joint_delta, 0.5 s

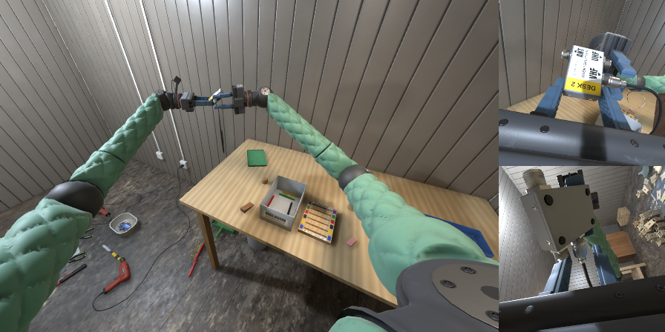R joints 57 41 -36 89 125 -55 37, 915 -193 450, 24 97 -5, -1 -5 -100, 32. L joints 74 6 -50 52 133 -71 109, 978 -179 437, -24 -97 -5, -97 24 0, 50. Torso joints 753. Camera 150 -37 686, 74 -30 -60, -37 -93 0

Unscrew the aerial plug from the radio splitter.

R468485530502541523458468 L472489536502524506477490
